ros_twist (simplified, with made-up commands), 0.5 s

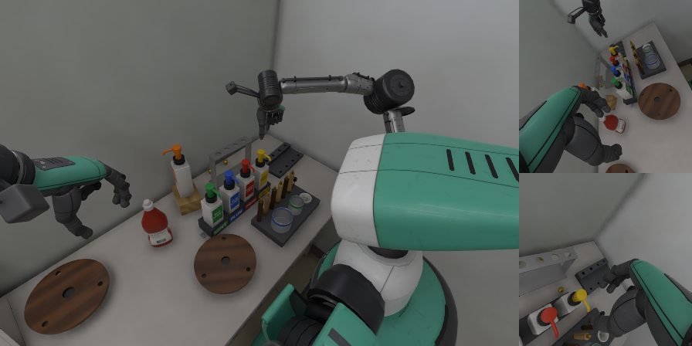R 515 -182 354, 1 1 -100, 51 -86 0, 42, tips 15 18 125, 24 75 126, 6 75 125, -10 40 66, -21 39 60. L 430 329 463, 0 0 -100, -35 94 0, 53, tips 16 -13 125, 24 -81 126, 7 -81 126, -10 -40 66, -21 -39 60. Base. Camera 97 348 800, 45 -57 -69, -74 -67 7

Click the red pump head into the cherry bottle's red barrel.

finished: true
